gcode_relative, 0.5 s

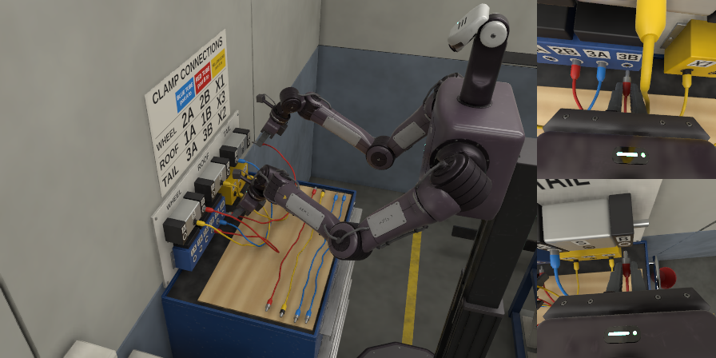R 678 -259 205, 51 -2 -86, -2 -100 1, 13. L 682 8 84, 57 -2 -82, -2 -100 0, 12. Base. Camera 233 1131 1085, 23 -78 -58, -96 -29 0

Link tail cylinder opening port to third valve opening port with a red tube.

T1 G91 G1 X11.0 Y-0.4 Z-0.8 A0.0 B0.0 C0.0 S0.0
T2 G91 G1 X9.6 Y1.1 Z-0.8 A0.0 B0.0 C0.0 S0.0
